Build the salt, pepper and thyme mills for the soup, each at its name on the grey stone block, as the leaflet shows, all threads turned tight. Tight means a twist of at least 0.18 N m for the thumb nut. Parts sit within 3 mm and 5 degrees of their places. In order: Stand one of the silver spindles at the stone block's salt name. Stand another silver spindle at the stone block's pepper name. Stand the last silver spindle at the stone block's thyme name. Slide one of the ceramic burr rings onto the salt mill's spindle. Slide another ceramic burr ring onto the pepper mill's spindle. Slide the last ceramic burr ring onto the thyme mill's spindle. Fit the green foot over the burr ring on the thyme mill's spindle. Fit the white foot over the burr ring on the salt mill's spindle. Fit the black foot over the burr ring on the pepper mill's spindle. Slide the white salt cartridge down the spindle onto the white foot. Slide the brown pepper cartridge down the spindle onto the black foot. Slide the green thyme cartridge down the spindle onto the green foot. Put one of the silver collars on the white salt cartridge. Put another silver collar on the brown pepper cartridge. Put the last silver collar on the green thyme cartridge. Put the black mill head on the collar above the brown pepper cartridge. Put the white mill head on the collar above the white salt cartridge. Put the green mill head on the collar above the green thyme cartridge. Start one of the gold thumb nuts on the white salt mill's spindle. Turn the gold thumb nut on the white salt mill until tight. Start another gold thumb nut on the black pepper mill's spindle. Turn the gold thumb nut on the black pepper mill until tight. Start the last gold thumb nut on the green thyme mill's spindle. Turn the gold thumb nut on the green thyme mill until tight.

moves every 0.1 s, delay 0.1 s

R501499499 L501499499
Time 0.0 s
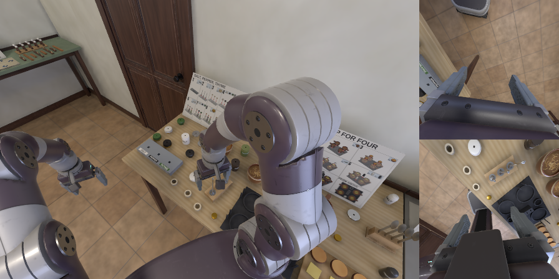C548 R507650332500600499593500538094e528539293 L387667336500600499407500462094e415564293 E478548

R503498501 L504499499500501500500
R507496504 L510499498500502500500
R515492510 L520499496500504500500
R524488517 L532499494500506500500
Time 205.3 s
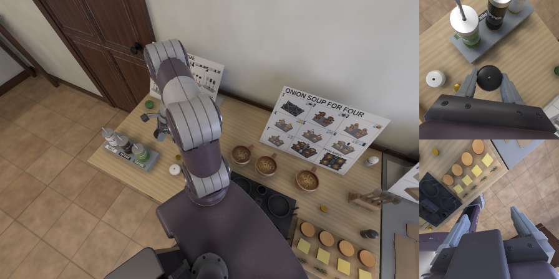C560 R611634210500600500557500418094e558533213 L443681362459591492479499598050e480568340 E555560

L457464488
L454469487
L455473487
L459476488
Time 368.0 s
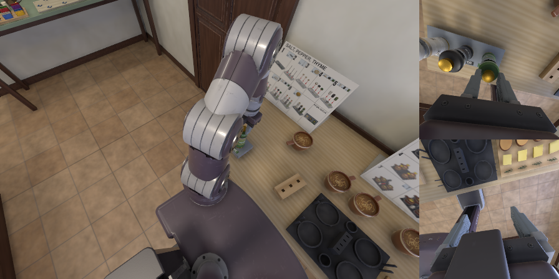C560 R611635210500600500557500418094e558534213 L541668359500600500570500429036e523551328 E555560

hold
L500499499500500500476
hold
hold
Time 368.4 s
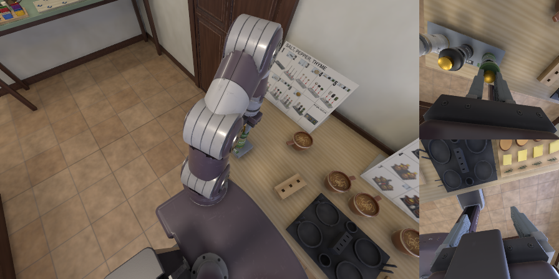C560 R611635210500600500557500418094e558534213 L541668359500600500572500431025e523551328 E555560

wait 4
L499499500
L499500500
hold
hold
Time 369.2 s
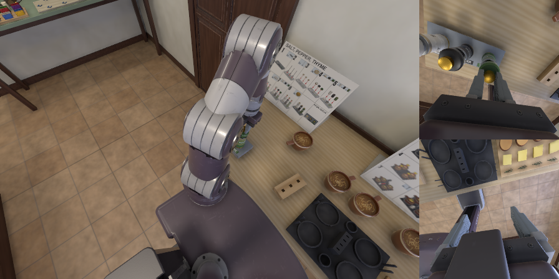C560 R611635210500600500557500418094e558534213 L541668360500600500572500430025e523552329 E555560

L499500499501524500500
L499500500501547501500
L499500500501556501500
L500500500500556501500
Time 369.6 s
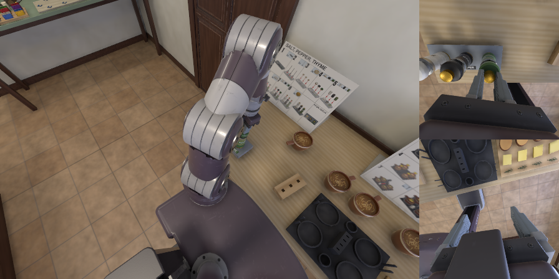C560 R611635210500600500557500418094e558534213 L541668360500600500535500406025e523552329 E555560

L500500500501556500500
L500500500501556500500
L499500500501556500500
L499500500501557500500
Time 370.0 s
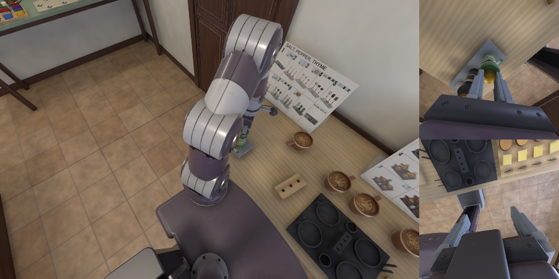C560 R611635210500600500557500418094e558534213 L541668359500600500455500411025e523552328 E555560

L500500500501557500500
L500500500501556501500
L500500500500556500500
L500500500500557500500
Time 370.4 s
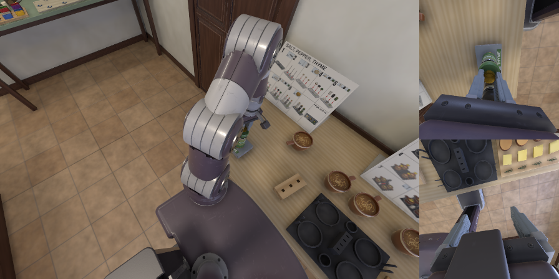C560 R611635210500600500557500418094e558534213 L541668359500600500404500473025e523552328 E555560

L500500500500557500500
L500500499501556500500
L500500499501556500500
L500500499500556500500
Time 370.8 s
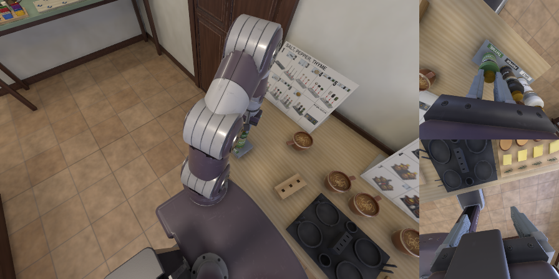C560 R611635210500600500557500418094e558534213 L541668359500600500415500553025e523552328 E555560

L500500499500557500500
L500500499500557500500
L500500499500556500500
L500500499500556500500
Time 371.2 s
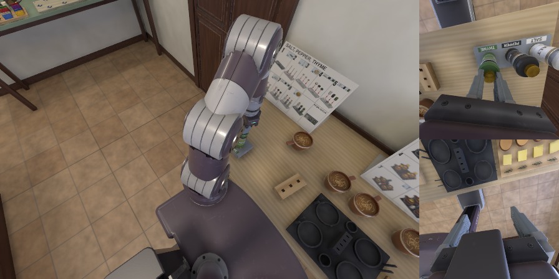C560 R611635210500600500557500418094e558534213 L541668359500600500483500598025e523552328 E555560

L500500499500556500500
L499500500500557500500
L499500500501557500500
L500500500501556500500
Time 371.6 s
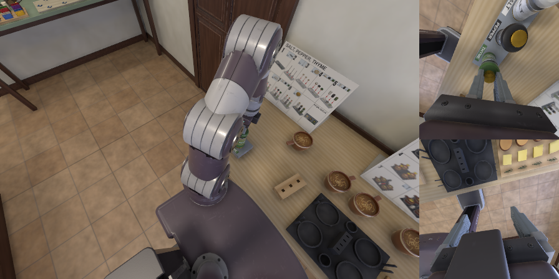C560 R611635210500600500557500418094e558534213 L541668360500600499561500579025e523552329 E555560

L500500499501556500500
L500500500501557500500
L500500500501557500500
L500500500501553500500
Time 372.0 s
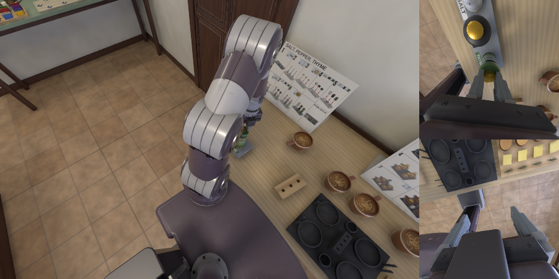C560 R611635210500600500557500418094e558534213 L541668360500600500600500508025e523552329 E555560

L500500500500533500500
L500500500500512499500
L500500499500502499500
hold
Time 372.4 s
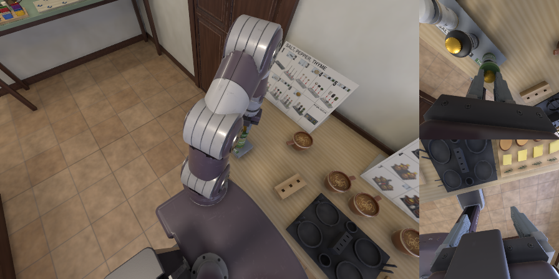C560 R611635210500600500557500418094e558534213 L541668360500600500595500468025e523552329 E555560

L500500499500500500511
hold
hold
hold
